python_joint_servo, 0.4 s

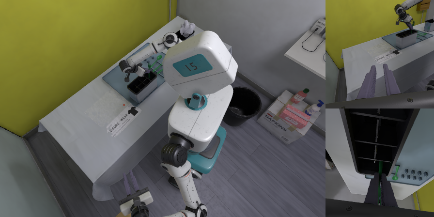R joints 102 14 -121 71 -87 104 -26, 510 -261 906, -15 -63 -76, 97 -23 0, 7. L joints -45 23 96 130 -52 97 -45, 206 399 1047, 73 -53 -44, -59 -81 0, 20. Torso joints 334. Base. Camera -19 447 1990, 24 -40 -88, -88 -48 -1
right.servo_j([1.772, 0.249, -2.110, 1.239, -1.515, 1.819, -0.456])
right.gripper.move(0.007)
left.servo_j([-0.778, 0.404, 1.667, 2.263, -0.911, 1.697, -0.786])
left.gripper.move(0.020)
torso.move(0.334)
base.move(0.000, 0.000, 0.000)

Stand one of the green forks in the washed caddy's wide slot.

right.servo_j([1.719, 0.237, -2.124, 1.216, -1.540, 1.777, -0.444])
right.gripper.move(0.005)
